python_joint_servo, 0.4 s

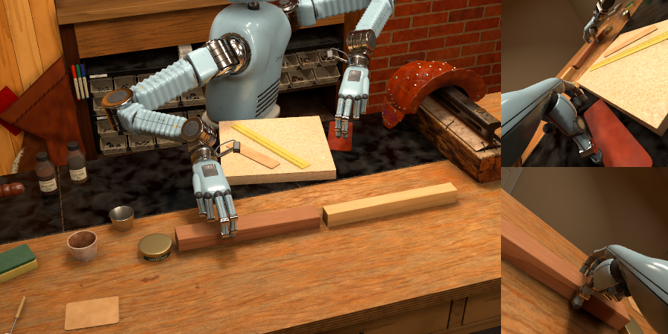R joints -44 62 51 118 33 -54 55, 333 -650 959, 15 -16 -98, 66 -72 21, 51, tips 16 56 128, 26 123 128, 7 123 127, -10 65 57, -22 62 51. L joints 100 59 -85 126 80 -32 21, 405 -87 975, 0 2 -100, -24 97 2, 108, tips 17 -25 127, 25 -153 128, 7 -153 127, -9 -63 72, -21 -61 63. Torso joints 340. Camera 1021 -1710 1927, -42 73 -54, 87 48 -3
right.servo_j([-0.768, 1.075, 0.882, 2.063, 0.575, -0.941, 0.968])
right.gripper.move(0.051)
right.move_thumb(0.016, 0.056, 0.128)
right.move_index(0.026, 0.123, 0.128)
right.move_middle(0.007, 0.123, 0.127)
right.move_ring(-0.010, 0.065, 0.057)
right.move_little(-0.022, 0.062, 0.051)
left.servo_j([1.737, 1.023, -1.484, 2.206, 1.404, -0.556, 0.367])
left.gripper.move(0.108)
left.move_thumb(0.017, -0.025, 0.127)
left.move_index(0.025, -0.153, 0.128)
left.move_middle(0.007, -0.153, 0.127)
left.move_ring(-0.009, -0.063, 0.072)
left.move_little(-0.021, -0.061, 0.063)
torso.move(0.340)

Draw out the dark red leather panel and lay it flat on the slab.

right.servo_j([-0.773, 1.077, 0.895, 2.065, 0.586, -0.943, 0.965])
right.gripper.move(0.036)
right.move_thumb(0.017, 0.061, 0.128)
right.move_index(0.025, 0.118, 0.128)
right.move_middle(0.007, 0.119, 0.127)
right.move_little(-0.021, 0.062, 0.051)
left.servo_j([1.724, 1.026, -1.500, 2.219, 1.359, -0.545, 0.393])
left.move_thumb(0.016, -0.024, 0.127)
left.move_ring(-0.009, -0.062, 0.073)
left.move_little(-0.020, -0.061, 0.063)
torso.move(0.337)
